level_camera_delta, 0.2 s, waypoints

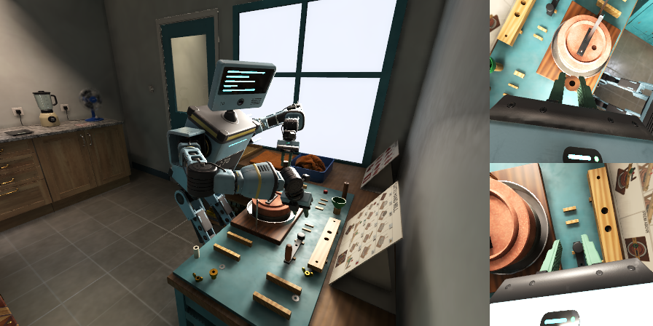R 238 516 787, 34 88 34, 84 -12 -53, 38. L 214 405 1061, -15 87 -48, -95 0 30, 23. Base. Camera 651, 0 35 94, 100 -1 0

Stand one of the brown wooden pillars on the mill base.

R500500500 L500509500500500500477 B500500500
